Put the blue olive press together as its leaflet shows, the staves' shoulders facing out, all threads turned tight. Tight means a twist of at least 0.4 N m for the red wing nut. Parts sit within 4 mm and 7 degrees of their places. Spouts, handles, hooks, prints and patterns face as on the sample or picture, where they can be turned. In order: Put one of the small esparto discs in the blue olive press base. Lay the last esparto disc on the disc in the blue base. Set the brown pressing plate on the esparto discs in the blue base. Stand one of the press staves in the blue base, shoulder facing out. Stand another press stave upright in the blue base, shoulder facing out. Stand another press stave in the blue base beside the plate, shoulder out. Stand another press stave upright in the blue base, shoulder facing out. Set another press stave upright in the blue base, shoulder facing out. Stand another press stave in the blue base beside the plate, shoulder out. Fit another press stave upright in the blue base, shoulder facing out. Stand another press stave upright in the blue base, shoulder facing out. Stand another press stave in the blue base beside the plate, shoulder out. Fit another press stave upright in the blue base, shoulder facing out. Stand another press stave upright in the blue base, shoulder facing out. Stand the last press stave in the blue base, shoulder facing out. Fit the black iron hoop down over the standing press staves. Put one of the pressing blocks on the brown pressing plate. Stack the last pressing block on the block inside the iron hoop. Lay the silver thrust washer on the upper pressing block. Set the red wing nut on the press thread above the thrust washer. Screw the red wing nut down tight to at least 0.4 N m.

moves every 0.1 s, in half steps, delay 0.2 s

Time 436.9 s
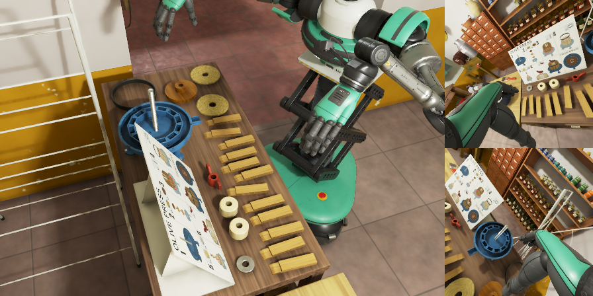C547 R477664524500600500429500430096t515488623i521606624m504606625r487607622l472604602e499663611 L569673427500600500571500570096t515512623i521394624m504394625r487393622l472396602e656673449

hold
R501490502 L501492502
R504474503e501502484 L504474503e487498504
R504456503498500501500e504494476 L504456503498500501500e480488510
R504444503e507482474 L501444502e479474512
R502446504e508478471 L501446502e477472512
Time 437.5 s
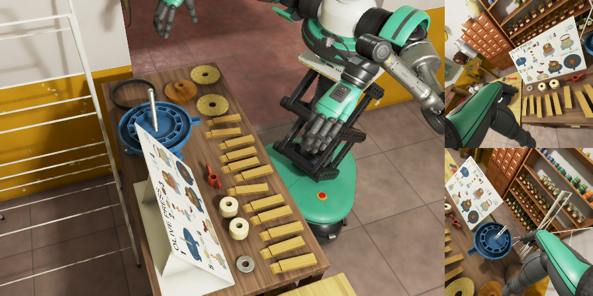C547 R477658524500600500429500429096t515488623i521606624m504606625r487607622l472604602e499663608 L569668427500600500571500570096t515512623i521394624m504394625r487393622l472396602e654672450

R500454500e509478473 L500452500e478474511
R496464496e509480478 L496464497e482476513
R496478496e510486484 L496480497502500499500e489482514
R498494496e506502486 L499494498e489498510
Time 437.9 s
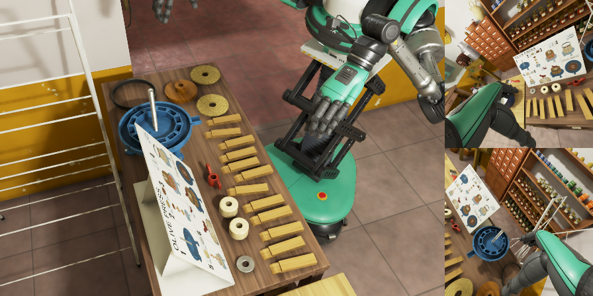C547 R477648524500600500429499430096t515488623i521606624m504606625r487607622l472604602e501658603 L569658428500600500571501570096t515512623i521394624m504394625r487393622l472396602e649666452

Re502508490 L500504500
R500504500
hold
hold
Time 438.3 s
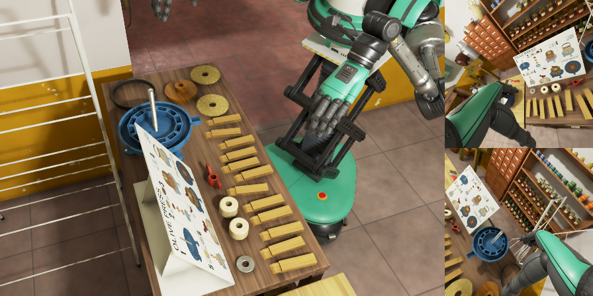C547 R477648524500600500429500430096t515488623i521606624m504606625r487607622l472604602e502659601 L569658427500600501571500570096t515512623i521394624m504394625r487393622l472396602e648666454

hold
R503500501500498500500
R504508498502496499500
R504516496501492497500
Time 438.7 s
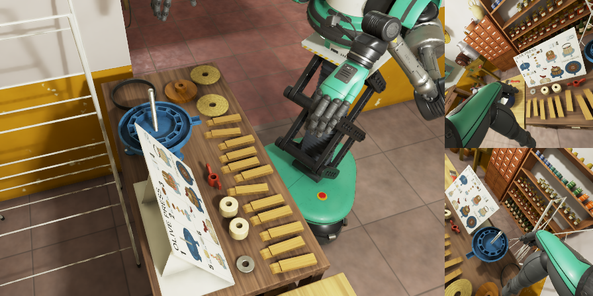C547 R477648524500600500429500429096t515488623i521606624m504606625r487607622l472604602e502659601 L569657427500600500571500570096t515512623i521394624m504394625r487393622l472396602e648666453

R505524493500488496500e503524501
R510532493497484495500e504532500
R512540492496480493500e505540502
R514546493496478493500e507544505
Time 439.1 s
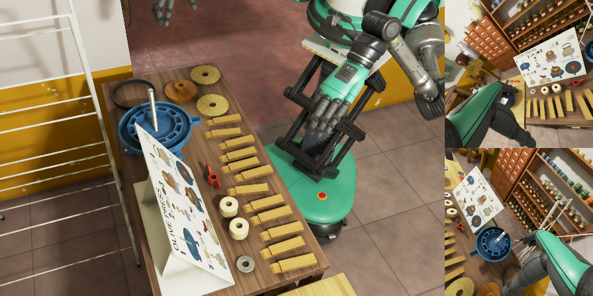C547 R478653522502600500435501424096t515488623i521606624m504606625r487607622l472604602e503663601 L569657427500600500571500570096t515512623i521394624m504394625r487393622l472396602e648666454

R515554495496476491500e510548506
R518556496494474492500e512552512
R519562497491474491500e516558514
R519566502491474491500e521562519
